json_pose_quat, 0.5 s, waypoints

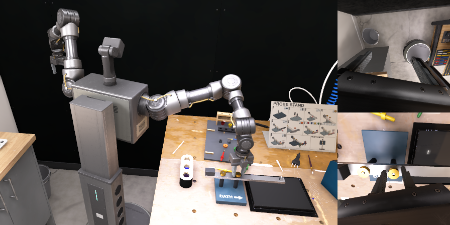R 86 -702 122, 0 -1 -100, 55 -84 0, 37. L 308 576 344, 0 0 -100, 0 -100 0, 110. Base. Camera -1000 -755 1083, 79 32 -51, 39 -92 2
{"right": {"position": [0.086, -0.702, 0.122], "rotation": [0.003, 0.958, 0.286, -0.001], "gripper": 0.037}, "left": {"position": [0.308, 0.576, 0.344], "rotation": [0.000, -1.000, 0.000, 0.000], "gripper": 0.110}, "base": [0.000, 0.000, 0.000]}

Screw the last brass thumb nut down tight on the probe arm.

{"right": {"position": [0.085, -0.702, 0.121], "rotation": [0.001, 0.758, 0.652, 0.003], "gripper": 0.023}}
